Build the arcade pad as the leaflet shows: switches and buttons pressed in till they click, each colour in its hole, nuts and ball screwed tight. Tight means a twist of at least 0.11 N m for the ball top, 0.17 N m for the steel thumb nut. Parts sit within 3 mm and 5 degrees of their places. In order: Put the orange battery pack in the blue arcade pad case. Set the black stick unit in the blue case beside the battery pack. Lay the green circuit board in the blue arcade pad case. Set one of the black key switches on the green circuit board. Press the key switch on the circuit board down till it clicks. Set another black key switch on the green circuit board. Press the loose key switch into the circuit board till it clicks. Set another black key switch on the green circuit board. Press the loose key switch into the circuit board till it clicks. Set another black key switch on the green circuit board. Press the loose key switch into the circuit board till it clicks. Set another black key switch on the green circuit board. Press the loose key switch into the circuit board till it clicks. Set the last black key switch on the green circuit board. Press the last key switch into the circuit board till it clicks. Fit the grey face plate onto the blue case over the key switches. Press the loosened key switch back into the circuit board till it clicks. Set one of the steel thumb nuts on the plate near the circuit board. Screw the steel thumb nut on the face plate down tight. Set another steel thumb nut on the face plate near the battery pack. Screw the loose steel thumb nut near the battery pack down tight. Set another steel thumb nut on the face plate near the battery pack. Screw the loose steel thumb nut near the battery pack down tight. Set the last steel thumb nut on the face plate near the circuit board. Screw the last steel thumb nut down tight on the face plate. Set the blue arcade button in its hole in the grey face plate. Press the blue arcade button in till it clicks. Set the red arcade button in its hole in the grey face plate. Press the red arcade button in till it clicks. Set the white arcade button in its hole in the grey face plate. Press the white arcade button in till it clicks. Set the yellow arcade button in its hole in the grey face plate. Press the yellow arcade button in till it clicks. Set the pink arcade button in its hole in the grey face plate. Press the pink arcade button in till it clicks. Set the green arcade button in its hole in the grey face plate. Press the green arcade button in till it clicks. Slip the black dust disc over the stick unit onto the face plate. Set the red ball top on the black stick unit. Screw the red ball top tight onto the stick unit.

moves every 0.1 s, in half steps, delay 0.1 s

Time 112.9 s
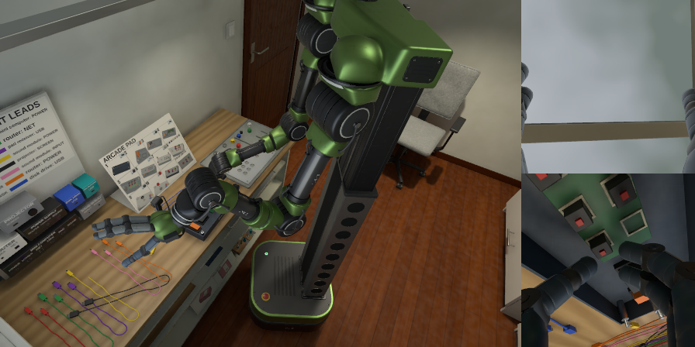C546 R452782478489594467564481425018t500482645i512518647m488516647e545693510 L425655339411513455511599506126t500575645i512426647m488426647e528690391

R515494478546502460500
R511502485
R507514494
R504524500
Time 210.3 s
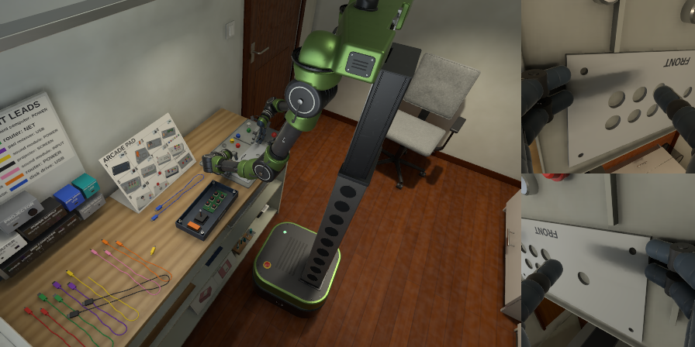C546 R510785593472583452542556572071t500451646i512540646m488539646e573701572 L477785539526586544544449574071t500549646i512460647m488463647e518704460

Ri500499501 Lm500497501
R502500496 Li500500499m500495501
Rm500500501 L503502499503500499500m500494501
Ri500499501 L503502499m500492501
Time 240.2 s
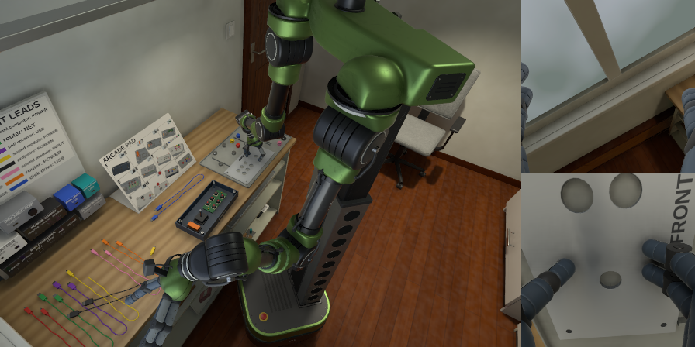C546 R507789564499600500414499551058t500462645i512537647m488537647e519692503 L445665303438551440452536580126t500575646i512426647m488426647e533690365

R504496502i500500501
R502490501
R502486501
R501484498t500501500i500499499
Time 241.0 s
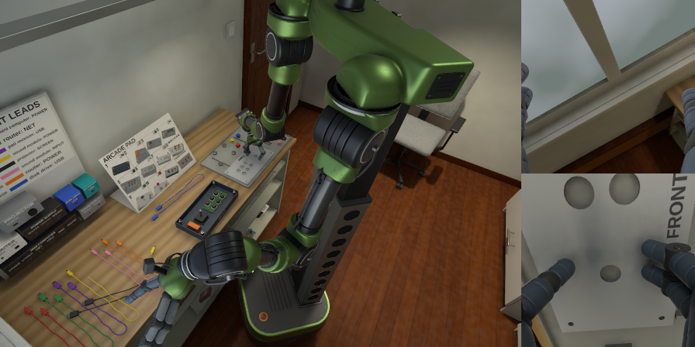C546 R507787564500600500414500552057t500462646i512536646m488536647e520692502 L444665304438551440452536580126t500575646i512426647m488426647e533690365

hold
Rt500490500
Rt500480500
Rt500483501
Rt500481499
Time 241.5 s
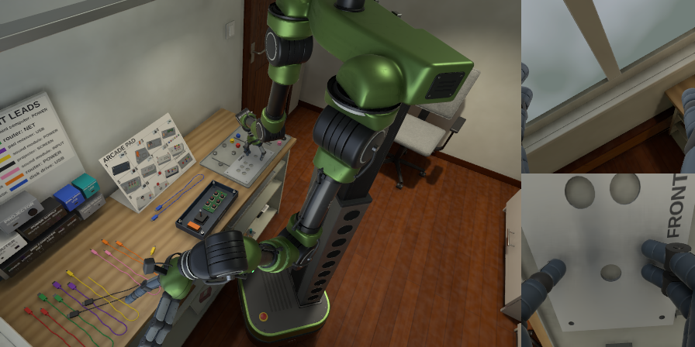C546 R507787564500600500414500552069t500450646i512536646m488536647e520692501 L444665304438551440452536580126t500575646i512426647m488426647e533690365

Rt500484498
Rt500484497
Rt500487498
Rt500489498
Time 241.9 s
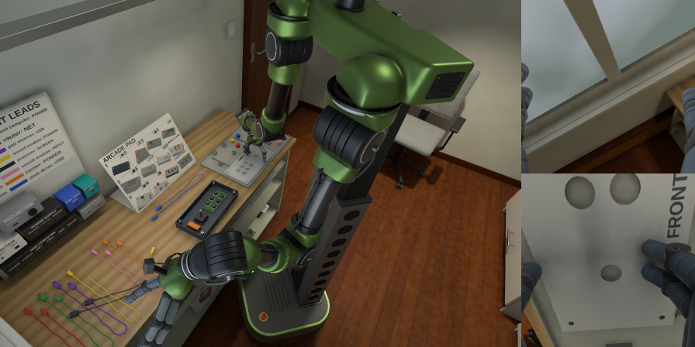C546 R507787564500600500414500552089t500430644i512536646m488536647e520692501 L444665304438551440452536580126t500575646i512426647m488426647e533690365

Rt500490497
Rt500489496
Rt500490496
Rt500491496
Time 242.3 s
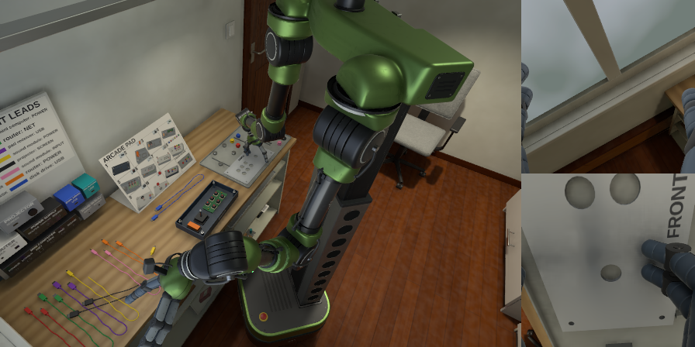C546 R507787564500600500414500552102t500417641i512536646m488536647e520692501 L444665304438551440452536580126t500575646i512426647m488426647e533690365

Rt500492495
hold
R497500501
R480496506502500505500
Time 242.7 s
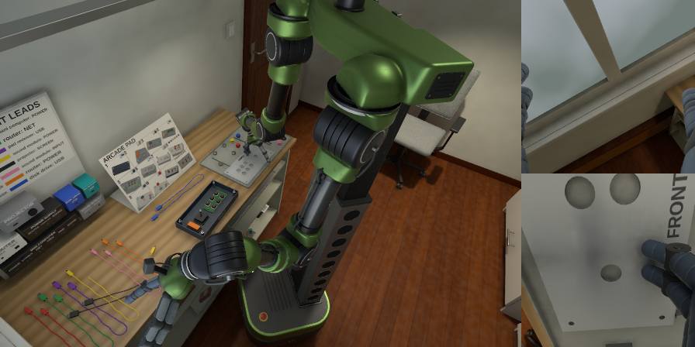C546 R507787564500600500414500552111t500408636i512536646m488536647e520692501 L444665304438551440452536580126t500575646i512426647m488426647e533690365

R457492511506500512500t500499500
R438490515509500518500
R423488517512500521500
R417486521516500523500
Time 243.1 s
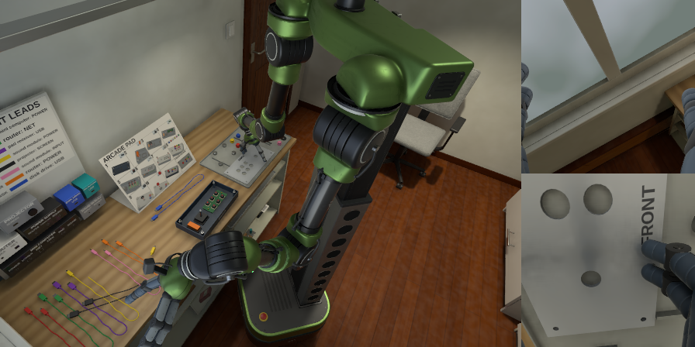C546 R500786566494600503415493552113t500406635i512536646m488536647e519692502 L444665304438551440452536580126t500575646i512426647m488426647e533690365

R417488521515500525500
R428496517512500521500
R443504513509498518500
R465506508
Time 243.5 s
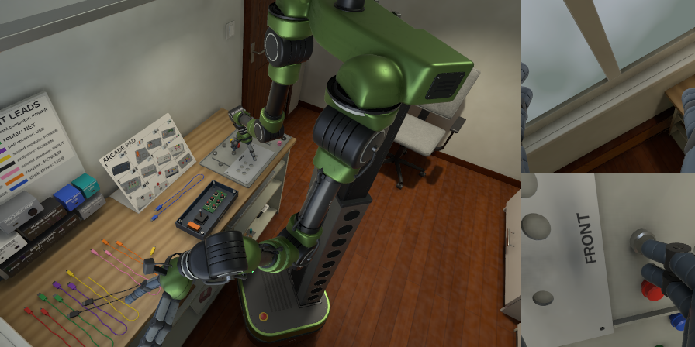C546 R487784569483598511416480550113t500406635i512536646m488536647e518692501 L444665304438551440452536580126t500575646i512426647m488426647e533690365

hold
hold
hold
hold
R503504499
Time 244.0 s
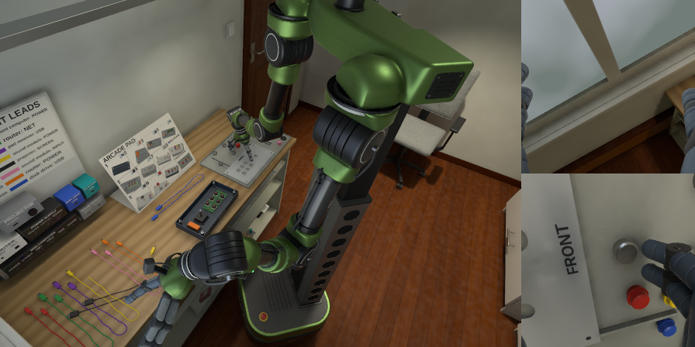C546 R484785570479597512417476549113t500406635i512536646m488536647e517692502 L444665304438551440452536580126t500575646i512426647m488426647e533690365

R502510501
R502514501
R502514501
R502514501
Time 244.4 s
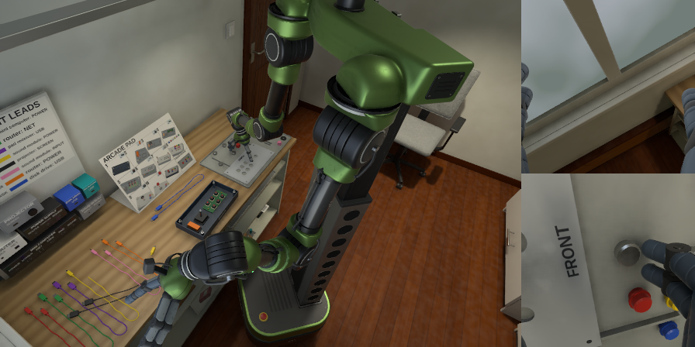C546 R484787570479597512417476550113t500406635i512536646m488536647e517692503 L444665304438551440452536580126t500575646i512426647m488426647e533690365

R503512499
R503512499t500502501
Rt500504502
Rt500505503
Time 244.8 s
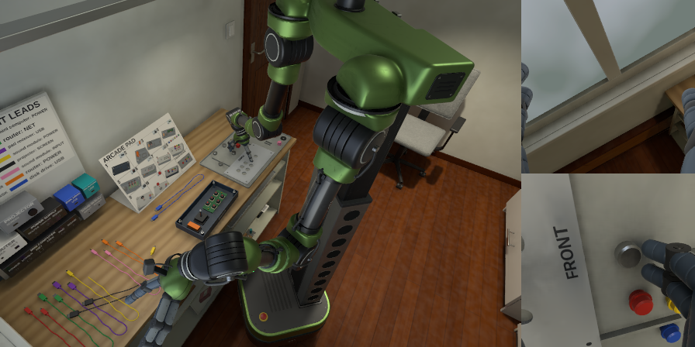C546 R483788570480597512416477550114t500405634i512536646m488536647e516691504 L445665304438551440452536580126t500575646i512426647m488426647e533690365

Rt500506504
Rt500507505
Rt500507506
hold
R504508502t500509506
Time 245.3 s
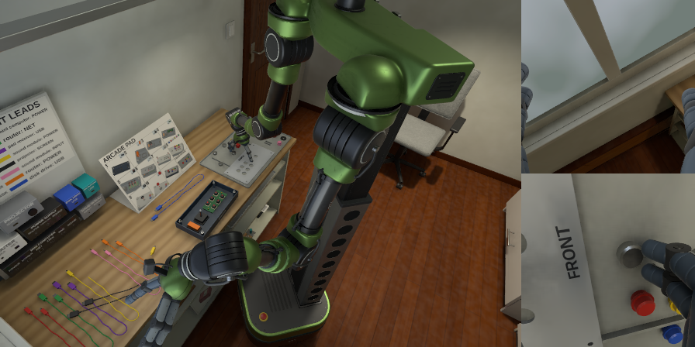C546 R484788570482598511416479550112t500407635i512536646m488536647e516691505 L445665304438551440452536580126t500575646i512426647m488426647e533690365

R505508504t500507505
R505508509t500505504
R506508512
R507508514
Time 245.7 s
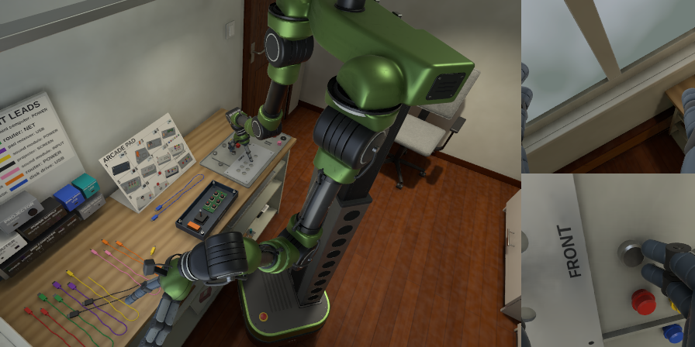C546 R484788570482598511416479550111t500408637i512536646m488536647e516691505 L445665303438551440452536580126t500575646i512426647m488426647e533690365

R508508515
R509508513
R509508513
hold
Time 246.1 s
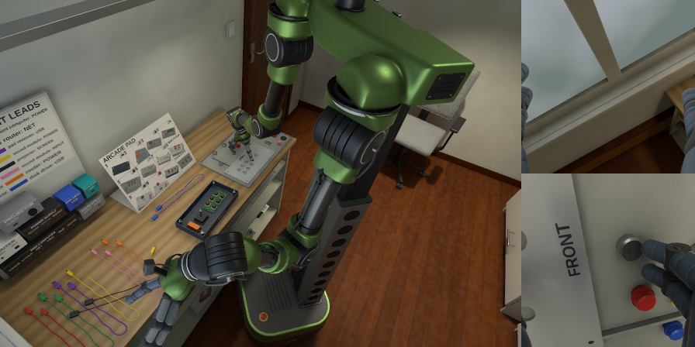C546 R485788572482598511416479551111t500408637i512536646m488536647e515691506 L445665304438551440452536580126t500575646i512426647m488426647e533690365

hold
hold
hold
hold
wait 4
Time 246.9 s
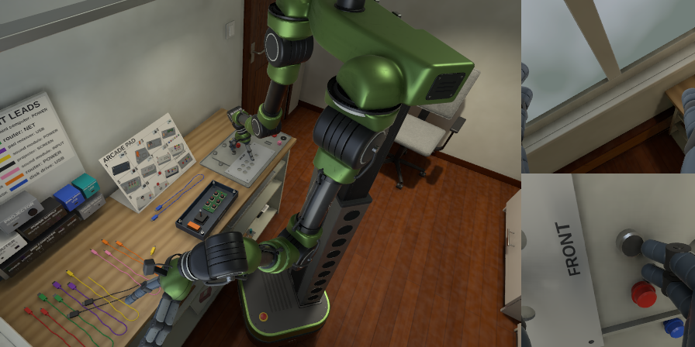C546 R486788573482598511416479551111t500408636i512536646m488536647e515691507 L445665304438551440452536580126t500575646i512426647m488426647e533690365

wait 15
R501502503
R501496503
R501488503
R502476501t500505504
R501456498503500504500
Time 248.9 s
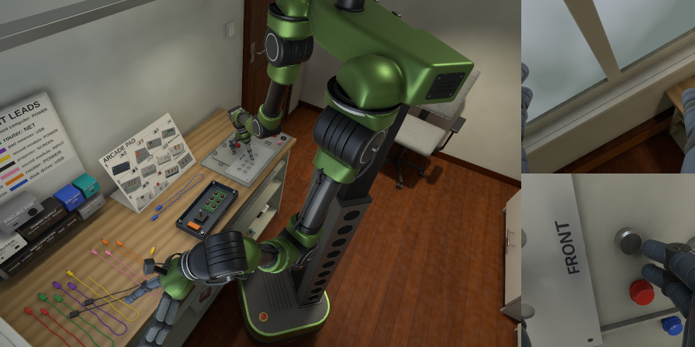C546 R485786573481597511416477550109t500410638i512536646m488536647e516691506 L445665304438551440452536580126t500575646i512426647m488426647e533690365

R495436487501504503500t500503502
R477430456496510503500
R455436421491518505500
R438446393488524507500
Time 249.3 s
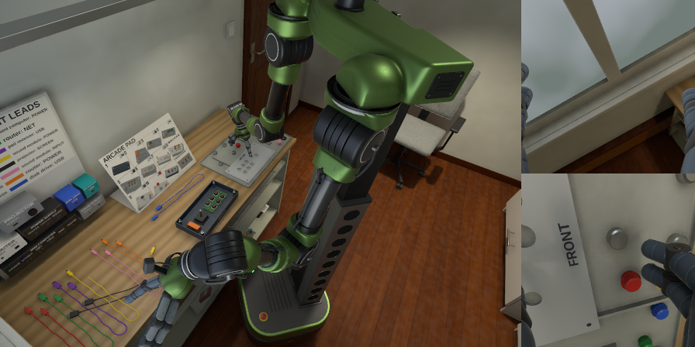C546 R484777570480597512418476552105t500414641i512536646m488536647e518692501 L444665304438551440452536580126t500575646i512426647m488426647e533690365

R426454376485530508500
R423460368483530508500
R421462363481532507500
R421464363481532507500
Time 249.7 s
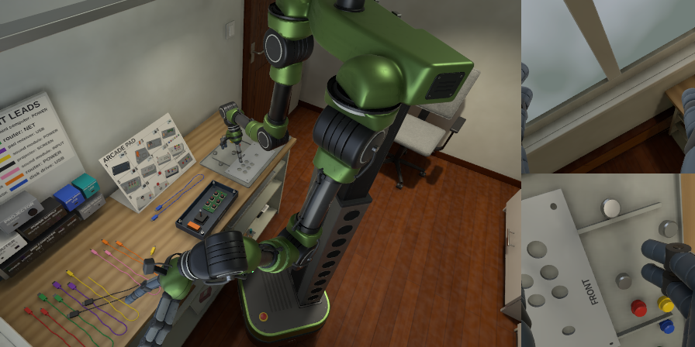C546 R472770551478597509428478566105t500414641i512536646m488536647e522693492 L444665304438551440452536580126t500575646i512426647m488426647e533690365

R421464363481532507500
R425466369483530508500
R430468376483528508500
R441472395485524508500
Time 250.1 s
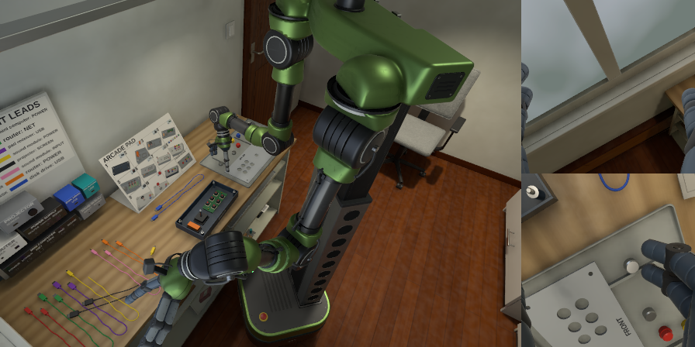C546 R459764530476597505441482579105t500414641i512536646m488536647e527693486 L444665304438551440452536580126t500575646i512426647m488426647e533690365

R455478417486518507500
R471486449491512505500
hold
hold
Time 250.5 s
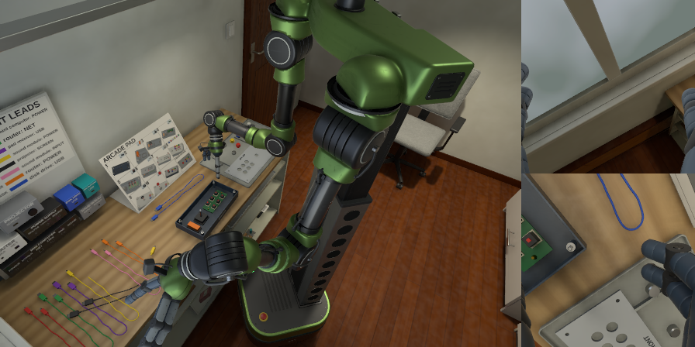C546 R452761517473596501450485585105t500414641i512536646m488536647e530693484 L445665304438551440452536580126t500575646i512426647m488426647e533690365

R499500497
hold
hold
B500500499
B498497491
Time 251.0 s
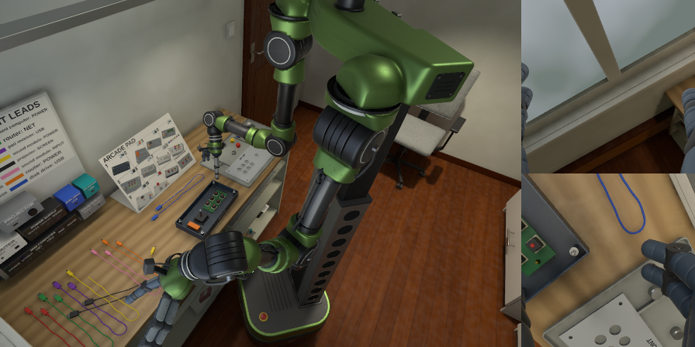C546 R452761516473596501451485586105t500415641i512536646m488536647e530693484 L445665304438551440452536580126t500575646i512426647m488426647e533690365

B494491476
B489484458
B485480444
B482477436
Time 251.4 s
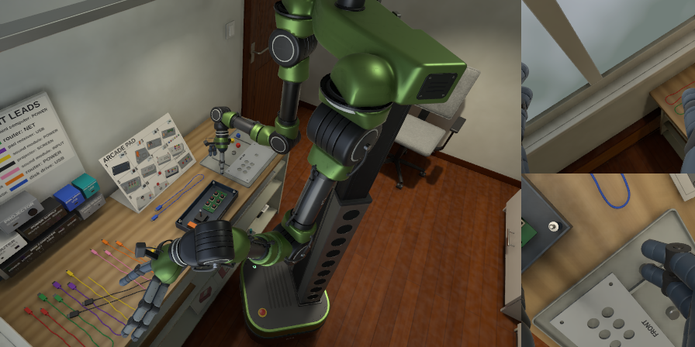C546 R461761529473596504458485589105t500414641i512536646m488536647e534693490 L435665317433551446459536584126t500575646i512426647m488426647e530690370

B481475432
B482475433
B484479440
B488483452
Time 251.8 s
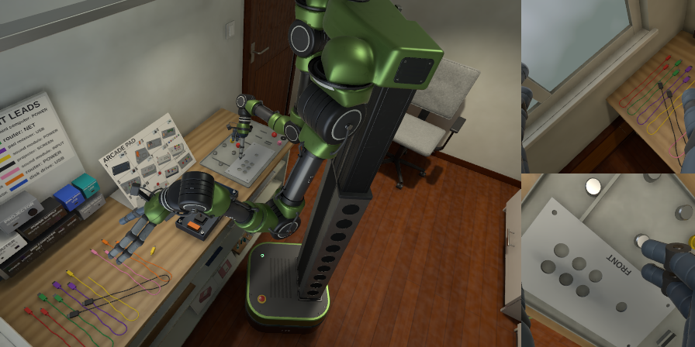C546 R486761559474596508476486596105t500415641i512536646m488536647e550693504 L421664357424550459476536590126t500575646i512426647m488426647e523690388

B492489467
B496494483
B498496488
B498490478
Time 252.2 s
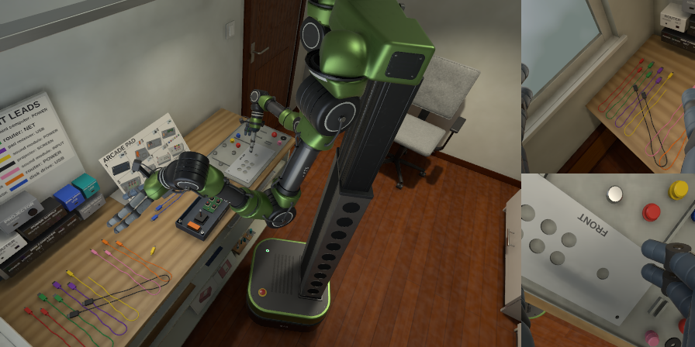C546 R499761569475596510484486598105t500415641i512536646m488536647e560693511 L416665373421551465483536592126t500575646i512426647m488426647e520690398

B496482461
B493475446
B492471436
B491469432
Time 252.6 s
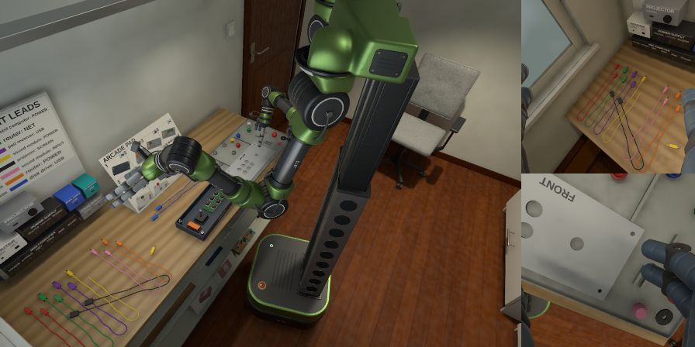C546 R515761583477596514496485599105t500414641i512536646m488536647e567693518 L409665399417551476495536593126t500575646i512426647m488426647e517690409

B491470434
B492473441
B494479452
B496487468
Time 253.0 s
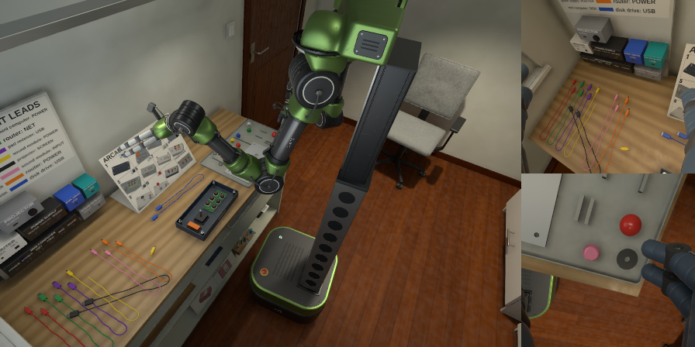C546 R546762604479596517515486598105t500415641i512536646m488536647e585693528 L408664442414550491512537592126t500575646i512426647m488426647e515690431

B499495486
hold
hold
hold
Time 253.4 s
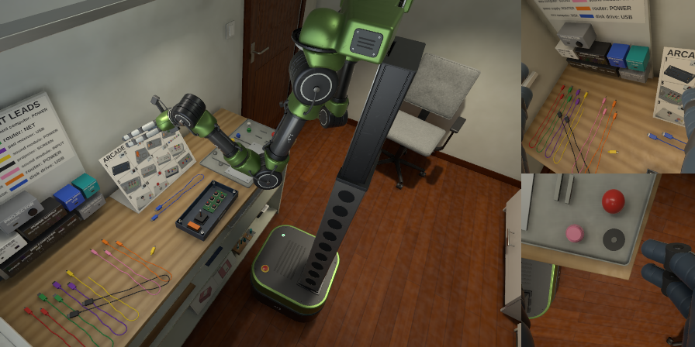C546 R552761606480596518519485597105t500415641i512536646m488536647e590693531 L407665450414551495516536592126t500575646i512426647m488426647e514690438

hold
hold
hold
R502510501e499510502 L503508499e498510499
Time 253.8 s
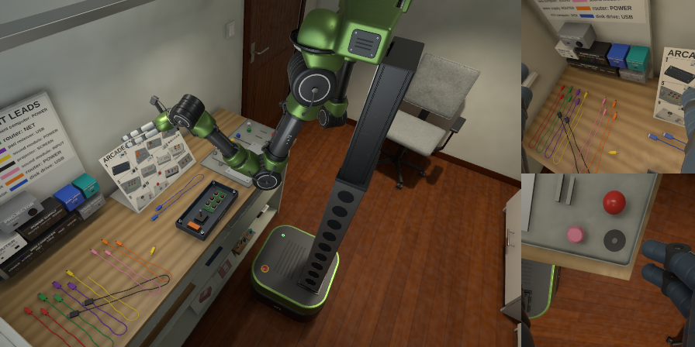C546 R552761606480596518519485597105t500415641i512536646m488536647e590693531 L407665450414551495516536592126t500575646i512426647m488426647e514690438

R500526500e499526502 L501526498e497526501
R499546497e499544502 L499546497e502544501
R501558498e499554502 L501560498e504554500
R501564498e499558502 L503564499e506558501
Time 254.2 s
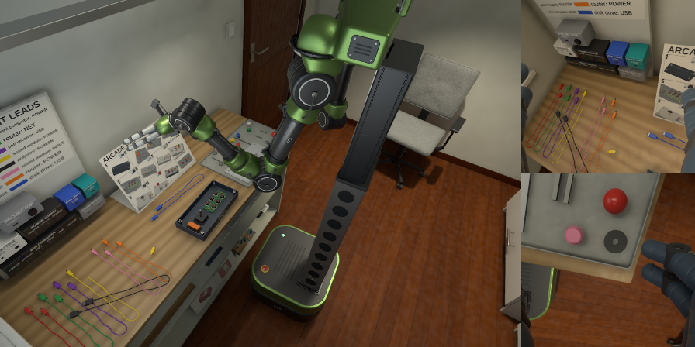C546 R552765606480596518519485597105t500415641i512536646m488536647e590696531 L407668450414551495516536592126t500575646i512426647m488426647e514693438

R503560499e500558500 L504560500e504558500
R503548499e500556500 L504546500e493556501
L503528499
hold
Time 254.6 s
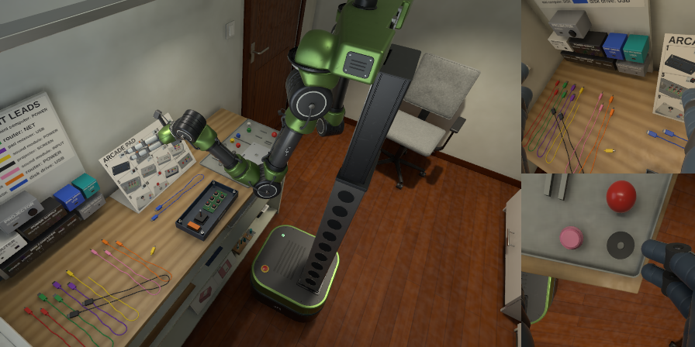C546 R552775606480596518518485597105t500415641i512536646m488536647e590705531 L407679450414551495516536592126t500575646i512426647m488426647e515703438

hold
hold
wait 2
Lt500498499i500502499m500499498
Li500510503m500506502
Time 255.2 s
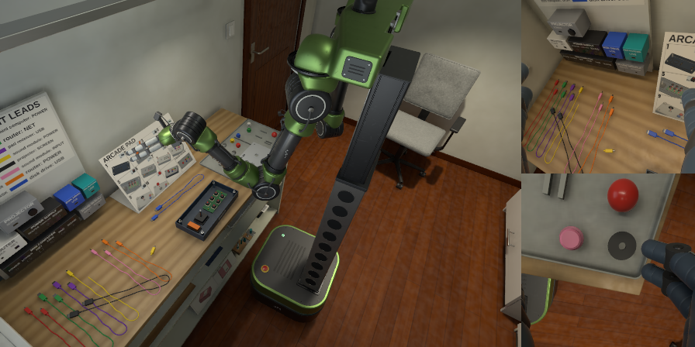C546 R552776606480596518518485597105t500415641i512536646m488536647e590707531 L407679450414551495516536592126t500575646i512426647m488426647e514705438

Lt500496500i500514504m500511503
Lt500491501i500515503m500514503
Lt500489501m500510502
Lt500489501i500508500m500509501
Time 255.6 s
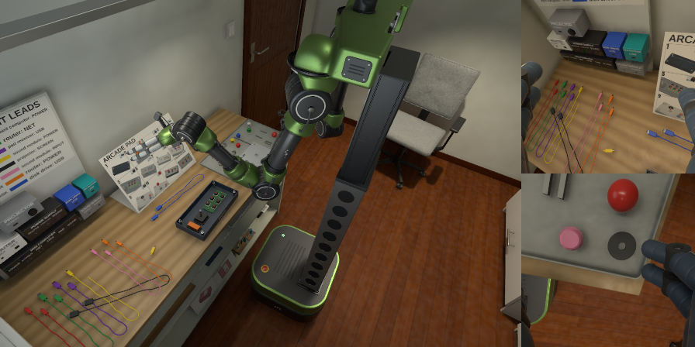C546 R552776606480596518518485597105t500415641i512536646m488536647e590708531 L407680450414551495516536592116t500570646i512439650m488435649e514705438

Lt500489500i500507500m500508500
Lt500489499i500507499m500508500
Lt500489499i500507499m500507500
Li500507499m500507499
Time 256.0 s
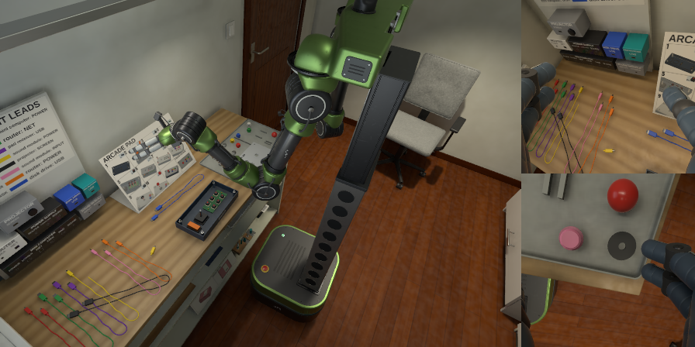C546 R552776606480596518518485597105t500415641i512536646m488536647e590708531 L407680450414551495516536592091t500556646i512449650m488446650e514705438

Li500507499m500506499
Li500506499m500506499
Li500506498m500506498
Lm500506498
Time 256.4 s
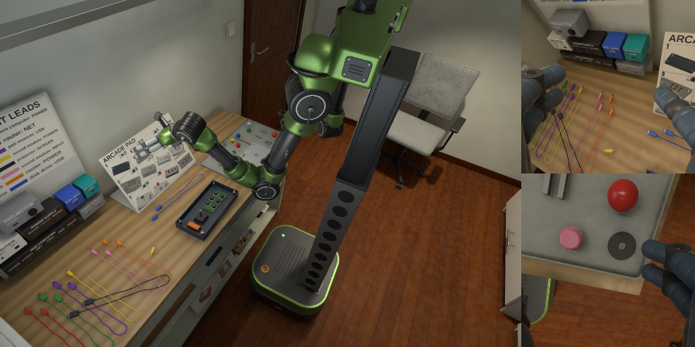C546 R552776606480596518518485597105t500415641i512536646m488536647e590708531 L407680450414551495516536592077t500549646i512457648m488454649e514705438

Rt500495496i500503500m500503500 Lm500505498
Rt500505502 Lm500503499
Rt500504501
Rt500512505
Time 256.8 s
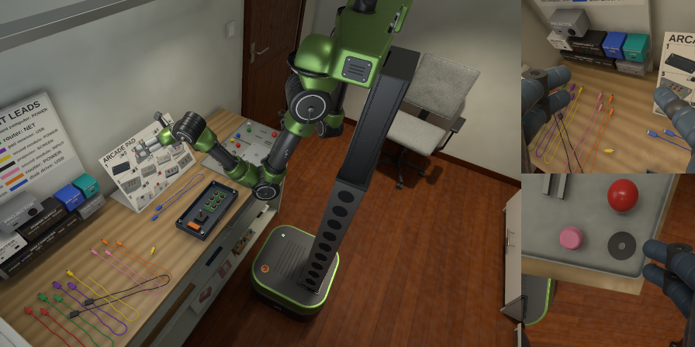C546 R552776606480596518518485597108t500413640i512538646m488538647e590708531 L407680450414551495516536592071t500549646i512461647m488460647e514705438

Rt500512504
Rt500513504
Rt500512503
Rt500511502
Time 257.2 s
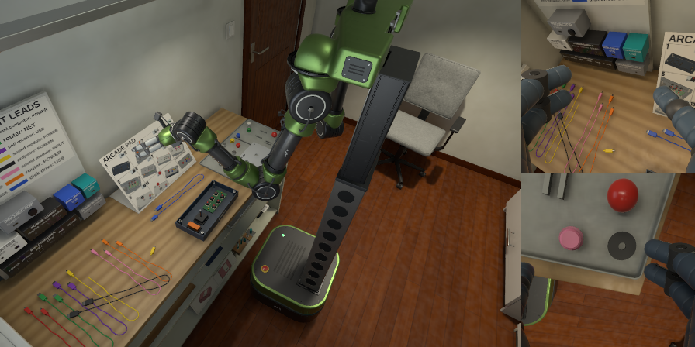C546 R552776606480596518518485597094t500427645i512539646m488539647e590708531 L407680450414551495516536592071t500549646i512461647m488460647e514705438

Rt500511501
Rt500510500
Rt500510499
Rt500510499
